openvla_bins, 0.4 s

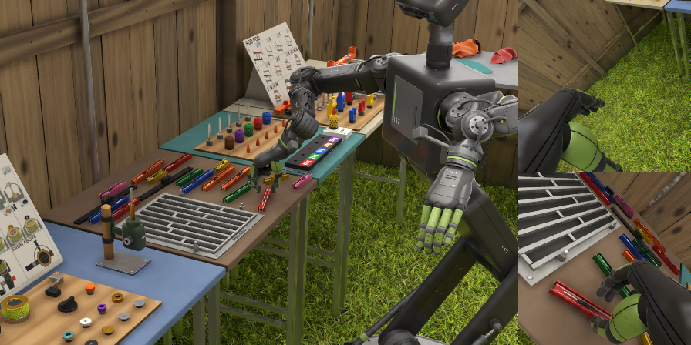R 20 45 2247, -1 92 38, -98 -8 15, 28, tips 15 25 124, 24 68 126, 6 68 125, -10 40 66, -21 39 60. L 348 123 1519, -2 92 39, 55 -31 78, 96, tips 15 12 123, 21 -106 124, 4 -106 125, -13 -107 122, -28 -104 102. Base. Camera 1753, 1 -92 -39

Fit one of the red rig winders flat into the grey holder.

127 143 133 128 128 128 75 128 128 128 128 128 128 128 128 128 128 128 128 128 128 128 128 128 128 128 128 128 255 128 128 128 128 128 128 128 128 128 128 128 128 128 128 128 128 128 128
